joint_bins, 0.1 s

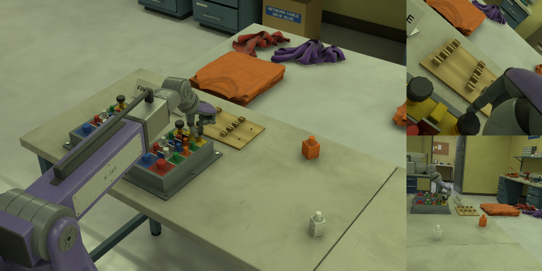R joints -31 91 94 -6 -55 12, 635 356 100, -2 0 -100, 93 37 -2, 8, tips 10 28 122, 20 66 123, 6 36 81, -8 30 75, -18 32 65. Torso joints 652. Base. Camera -58 -935 1115, 39 72 -58, 87 -50 -3

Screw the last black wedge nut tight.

128 128 128 128 128 128 0 127 123 129 127 133 129 128 128 128 128 128 128 128 128 128 128 128 128 128
